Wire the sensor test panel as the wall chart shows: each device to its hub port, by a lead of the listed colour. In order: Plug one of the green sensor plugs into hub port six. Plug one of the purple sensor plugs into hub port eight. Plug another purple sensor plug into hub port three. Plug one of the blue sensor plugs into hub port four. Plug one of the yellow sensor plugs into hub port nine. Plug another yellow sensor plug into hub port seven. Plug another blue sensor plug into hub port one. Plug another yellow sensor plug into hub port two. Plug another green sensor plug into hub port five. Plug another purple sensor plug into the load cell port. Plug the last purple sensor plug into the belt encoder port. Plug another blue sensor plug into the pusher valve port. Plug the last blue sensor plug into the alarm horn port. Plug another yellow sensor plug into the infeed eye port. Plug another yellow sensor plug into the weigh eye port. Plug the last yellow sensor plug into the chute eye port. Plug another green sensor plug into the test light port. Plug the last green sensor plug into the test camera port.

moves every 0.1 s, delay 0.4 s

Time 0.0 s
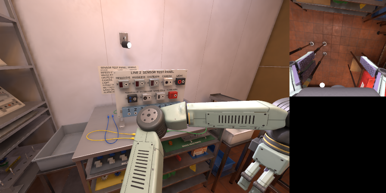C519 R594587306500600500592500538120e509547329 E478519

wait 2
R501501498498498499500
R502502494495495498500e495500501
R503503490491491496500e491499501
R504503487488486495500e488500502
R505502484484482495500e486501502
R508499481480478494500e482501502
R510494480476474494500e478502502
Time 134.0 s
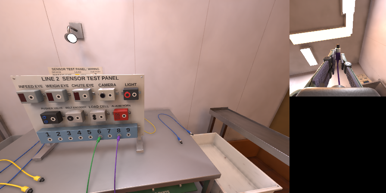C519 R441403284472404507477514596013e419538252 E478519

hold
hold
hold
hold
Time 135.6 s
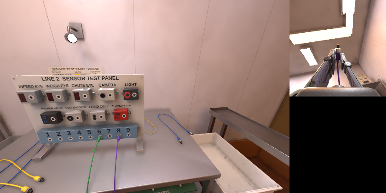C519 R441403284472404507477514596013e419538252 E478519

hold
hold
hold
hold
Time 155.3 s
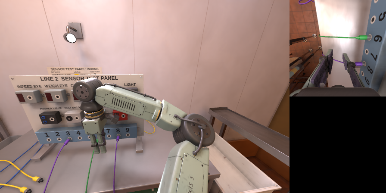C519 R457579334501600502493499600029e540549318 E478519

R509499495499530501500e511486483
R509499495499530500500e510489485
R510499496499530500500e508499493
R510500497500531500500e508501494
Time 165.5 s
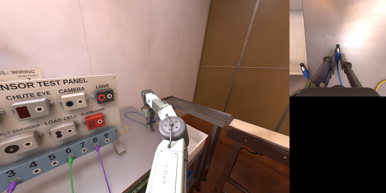C519 R513610406511599487421500438014e529558327 E478519

R500477501
R500488500
hold
R500500500
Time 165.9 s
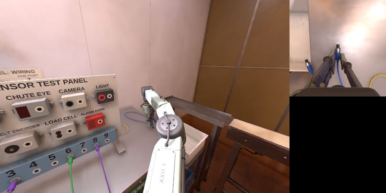C519 R512600406510599486422500438013e525555328 E478519

hold
hold
hold
hold
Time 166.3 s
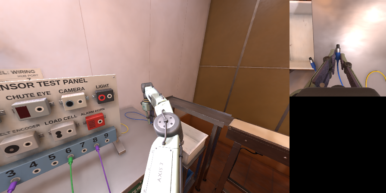C519 R512597406511598486422500438013e524554328 E478519

hold
hold
hold
hold
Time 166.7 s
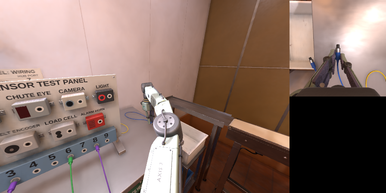C519 R512597406511598486422500438013e523554328 E478519

hold
hold
hold
hold
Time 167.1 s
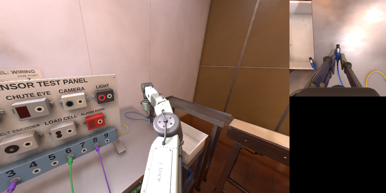C519 R512597406511598486422500438013e524554328 E478519

hold
hold
hold
hold
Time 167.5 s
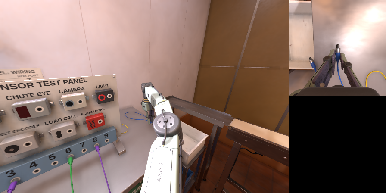C519 R512597406511598486422500438013e524554328 E478519

hold
hold
hold
hold
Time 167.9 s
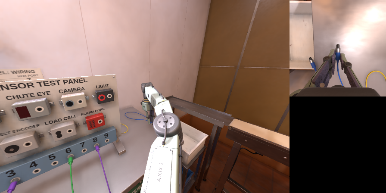C519 R512597406511598486422500438013e524554328 E478519

hold
hold
hold
R499489500503496501500
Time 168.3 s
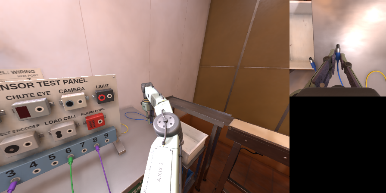C519 R512597406511598486422500438013e524554328 E478519

R499475501508491502500e513480487
R499457501513484502500
R498446501517479502500
R496441501520476501500e529476473
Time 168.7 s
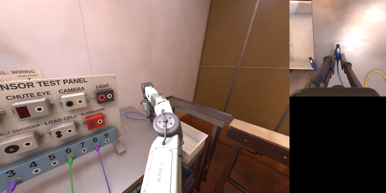C519 R512597406511599486422500437013e524554328 E478519

R496440501520475499500e528487477
R496441501520476497500e524497484
R496442502520476495500e519503489
R496441502520476493500e515505492
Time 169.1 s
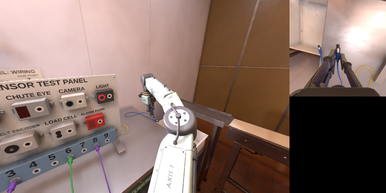C519 R511579407509599509440512421013e531544320 E478519

R495442502520478492500e511503495
R494440502521479490500e508499494
R494441502521480488500e505498495
R493442502520481486500e501502500
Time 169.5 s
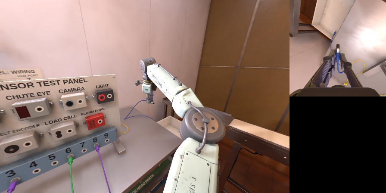C519 R509551407505590543475543413013e542541312 E478519

R493441502521482484500e498503504
R493441502521483482500e496502504
R492442501521485481500e495501504
R492443501521487480500e494500505
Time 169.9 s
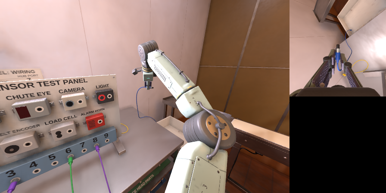C519 R507526408502573568508568427013e544541310 E478519

R493443502522489479500e492502508
R493444502522490478500e490504510
R493445501522492478500e492501505
R493448501522495477500e494500503
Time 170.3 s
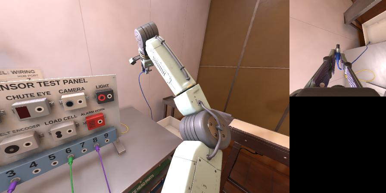C519 R504505408501553585538578451013e543541311 E478519

R494450501522496478500e495501504
R495457501519498480500e495503505
R497464502517499483500e494505507
R497472502514500486500e496505506
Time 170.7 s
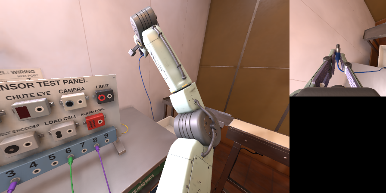C519 R501481408501524597567572482013e539541314 E478519

R498479502511501489500
R498483501510502491500
R499486500508501492500
R499487501507501493500
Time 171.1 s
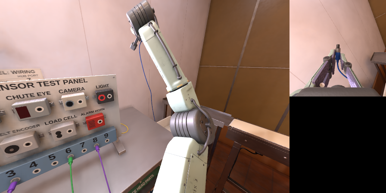C519 R499462408501496600585552501013e536541316 E478519

R500487501507501493500
R499487500507501494500e497503503
R499487500507502494500e494506506
R499487500507502494500e495505506
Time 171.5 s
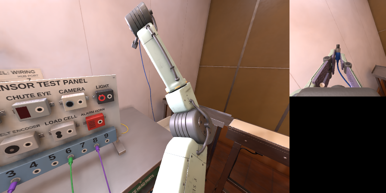C519 R499457408501485599591542505013e536542316 E478519

R499487500508502493500e499502502
R500487499508502493500
R501487500508502494500
R500487500507502494500
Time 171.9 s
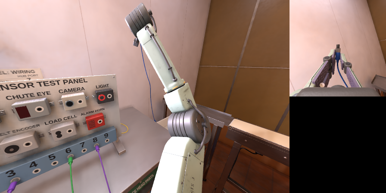C519 R499451408502475597594533507013e535542317 E478519

R500488500507503494500
R500488499508503494500
R500487499508503494500
R500487500508503494500
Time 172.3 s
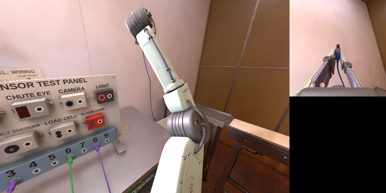C519 R499445408502465594597523507013e535542317 E478519

R500487500508503494500
R500487500508503494500
R501486499508503494500
R501484499508504494500
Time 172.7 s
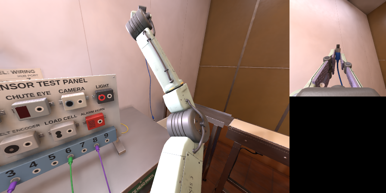C519 R499439407502454589599513504013e534542317 E478519

R501484500508504495500e490502507
R500486500506503496500e489502507
R501490501504501498500
R501493499
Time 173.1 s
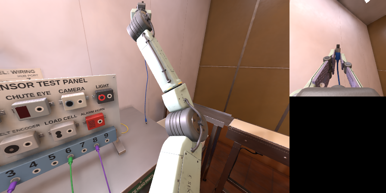C519 R499434407502445584600505501013e533542318 E478519

R501496499501500500500
hold
hold
hold
